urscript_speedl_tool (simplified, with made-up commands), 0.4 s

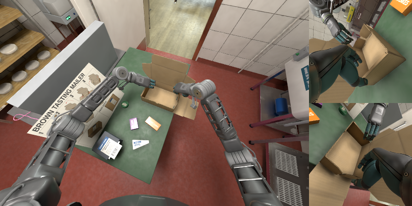R 172 594 331, 24 94 23, -84 8 54, 36, tips 15 19 124, 22 71 125, 4 70 125, -12 70 121. L -45 615 415, 26 86 45, -93 9 36, 52, tips 14 -13 124, 21 -82 125, 4 -78 125, -13 -81 122. Base. Head 5 66. Camera 1568, 0 91 41, 100 0 0

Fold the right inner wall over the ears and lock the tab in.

right: speedl(in_tool([0.008, -0.077, -0.003, 0.10, 0.62, 1.25]), a=5)
right: rq_move(149)
right: set_thumb([-0.001, 0.004, 0.001])
right: set_index([0.001, -0.001, -0.002])
right: set_middle([0.000, 0.003, -0.001])
right: set_ring([0.000, 0.011, 0.000])
left: speedl(in_tool([0.081, -0.131, 0.057, -0.20, 0.35, -0.18]), a=5)
left: rq_move(96)
left: set_thumb([0.000, 0.000, 0.000])
left: set_index([0.000, 0.000, 0.000])
left: set_middle([0.000, -0.008, -0.001])
left: set_ring([0.000, -0.005, -0.002])
set_base([0.000, 0.000, 0.000])
set_head([0.00, 0.00])
